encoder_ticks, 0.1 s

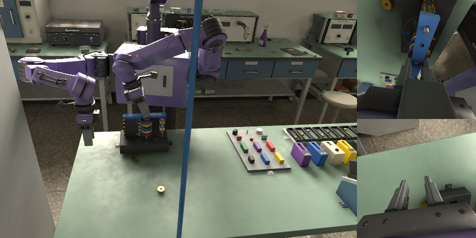R joints 100 52 90 111 60 116 100, 461 -181 112, 0 0 -100, -98 -20 0, 35. L joints 140 4 68 108 -9 -105 37, 314 6 159, -5 36 -93, -98 -20 -3, 24. Torso joints 621. Base. Camera 1267 162 698, -86 -2 -51, -6 100 5
3183,2634,3067,3316,2725,3370,3184,35,3645,2091,2821,3276,1945,854,2474,24,621,0,0,2048

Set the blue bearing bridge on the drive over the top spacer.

3183,2636,3067,3318,2725,3370,3185,35,3637,2106,2823,3283,1936,868,2465,0,621,0,0,2048
